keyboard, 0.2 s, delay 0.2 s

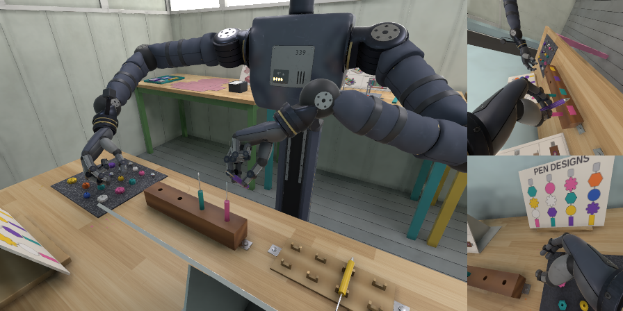R -315 327 548, 61 67 -42, -63 10 -77, 32, tips 15 23 124, 24 70 125, 6 70 125, -10 40 66, -21 39 60. L 9 286 451, -35 84 -42, 84 8 -53, 6, tips 15 -36 124, 24 -56 126, 7 -57 125, -10 -43 56, -22 -42 51. Base. Camera 407, -1 46 89, 100 3 0

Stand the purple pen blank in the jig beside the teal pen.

R> x1 L> a28 f2 w18 k6 j5 x6
